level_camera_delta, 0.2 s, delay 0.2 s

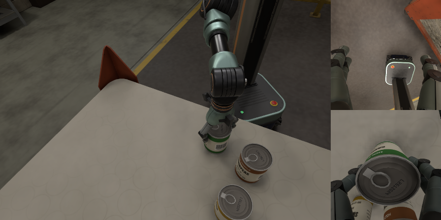R 113 562 335, 0 100 0, 87 0 49, 75, tips 0 -44 145, 12 47 147, -12 48 146. L 884 416 382, 0 100 0, -97 0 -25, 126, tips 0 75 145, 12 -74 147, -12 -74 147. Camera 1322, -8 78 62, 99 11 0

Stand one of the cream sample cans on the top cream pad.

R500500501500500500520t500484500i500512500m500512500 L500500500500500500500
